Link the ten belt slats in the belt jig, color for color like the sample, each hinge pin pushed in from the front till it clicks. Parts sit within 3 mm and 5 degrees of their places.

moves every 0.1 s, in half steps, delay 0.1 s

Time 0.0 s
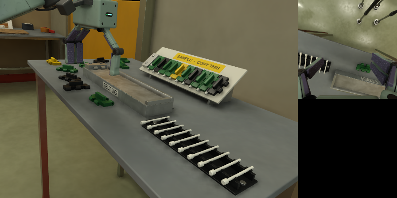C519 R472532382500600500419500559120e421490454

hold
B501502499
B503506496
B507511493
B510517489
B514522486
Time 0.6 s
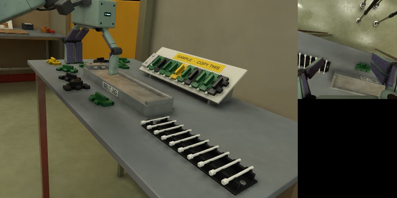C519 R470532384500600500420500560120e421490457

B517526482
B519530479
B521534478
B522536476
B524539474
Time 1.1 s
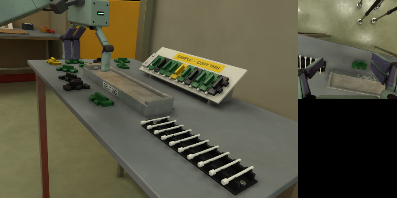C519 R465532392500600500425500566120e422490469

B525540473
B526540473
B526541473
B525540473
B524538475
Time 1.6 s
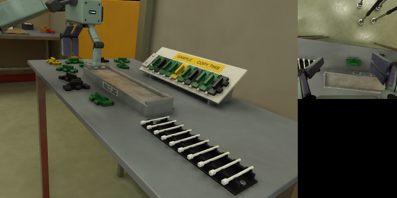C519 R460532402500600500432500574120e425490483

B523536476
B521533478
B518529480
B515525483
B512521486
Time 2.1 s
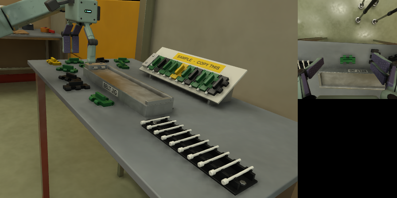C519 R456532411500600500439500579120e428490494

B509516490
B506510493
B503504497
hold
hold
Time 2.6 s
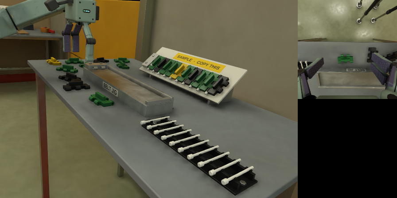C519 R455532413500600500440500580120e429490498

hold
hold
R498502515500494500460
R494504535500484500460
R488506562500472500460
R485508586500462500460
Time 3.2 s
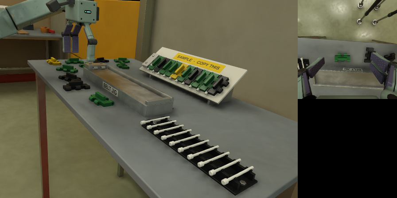C519 R454533421500600500431500572110e425490504

R482510600500456500460
R480510604500454500460
R480510604501454501460
R482510602501454501460
R481512605501452501460
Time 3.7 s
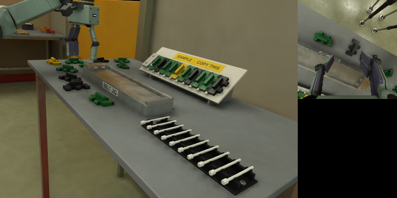C519 R449535446501600500409501541070e409491522

R480512607501452501465
R480510607501454501500
R481510605501454501500
R480512607501452501500
R480512604500454500500
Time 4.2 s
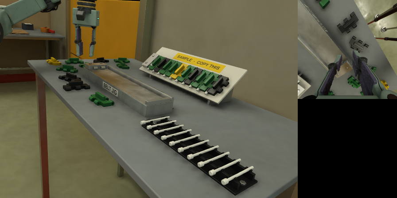C519 R444538475500600500400500496030e384495537

R480510604500454500500
R481510605501454501500
R482510602501454501500
R483512604503454500500
R482516602503456500500
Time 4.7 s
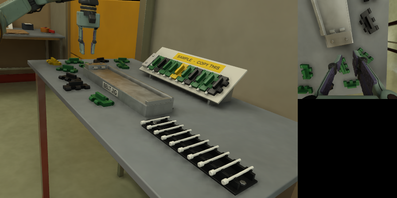C519 R439541504500600499412500453030e361499543

R482522591500458500500
R486540569500468500500
R494554541503482500500
R499546517503492500500
R500530506
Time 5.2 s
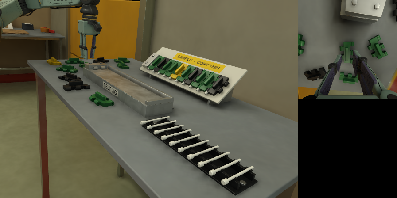C519 R435552523500600500429500430030e348505545

R499514501
hold
hold
R501508499500500500491
R502518496
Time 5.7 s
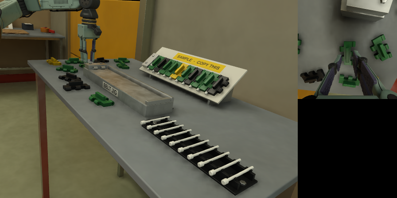C519 R435555523500600500429500430029e348506545

R503520497
R501516499500500500483
R499510499
hold
R500500500
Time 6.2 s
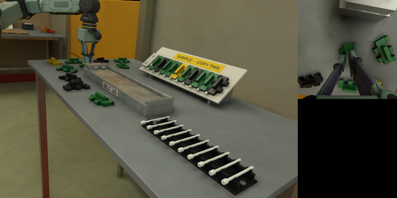C519 R435558523500600500429500430010e348507545

hold
hold
R500496500
R500482500
R500462500500502500500
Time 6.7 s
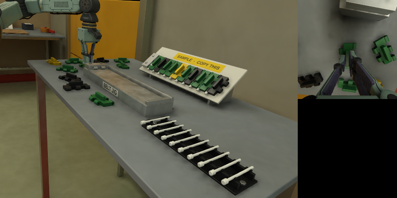C519 R435557523500600500429500430009e348507545

R503436495500508500500
R509418484500520500500
R520432463500544500500
R531460445500570500500
R541482431501588501500
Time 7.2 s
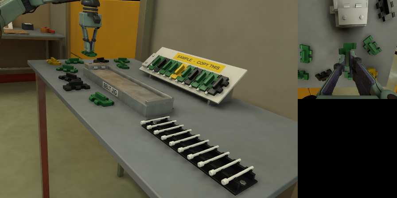C519 R439540515500600500410500457009e356501544

R544496423500594500500e570484491
R546500419500600500500e570482488
R544500423500598500500e578506492
R544500423499598501500e585518491
R539502430499590501500e566492481
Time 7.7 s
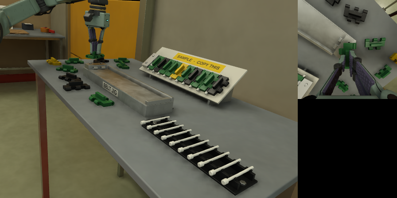C519 R452540494499600500411499546009e378501541

R533506441499576499500e549484480
R524510455499556499500e540502488
R514518474499532499500
R505522490500514500500
R500514497
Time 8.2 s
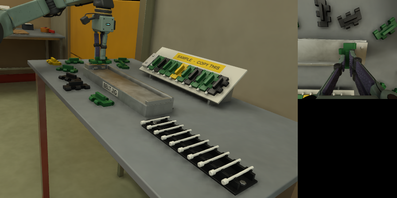C519 R457543484500600500441500581009e388501538

hold
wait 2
R500506500
R501510499
R501512499
R503512500
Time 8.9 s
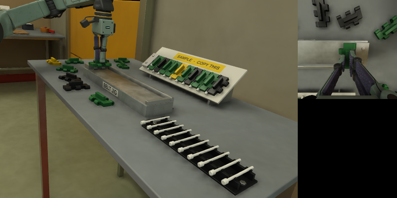C519 R457545483500600500441500581009e388502539

hold
R501504501
R497502500
R496502498
R499504499
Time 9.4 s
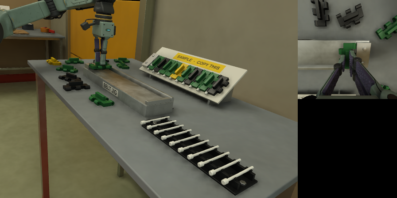C519 R457547483500600500441500581009e388503539

R501508501
R501512501
R500512500
hold
R500502500
